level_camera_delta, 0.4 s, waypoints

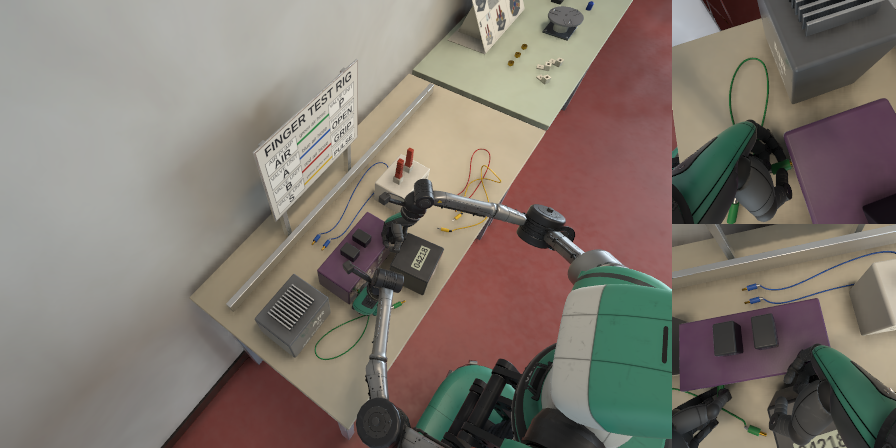R 109 1070 575, -18 70 -69, -31 63 72, 11, tips 17 28 106, 18 64 108, 6 43 74, -10 40 66, -22 39 59. L 25 1147 479, 0 78 63, 46 -56 69, 1, tips 14 -36 105, 18 -58 109, 6 -46 62, -10 -43 56, -22 -42 51. Base. Camera 1185, -4 85 53, 100 5 0

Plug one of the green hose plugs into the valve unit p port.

R500514499496499497507t500500500i497515504m500500500r500500500l500500499 L490503507478500516499t507477484i506524481m500500500r500500500l500500500 B500500500
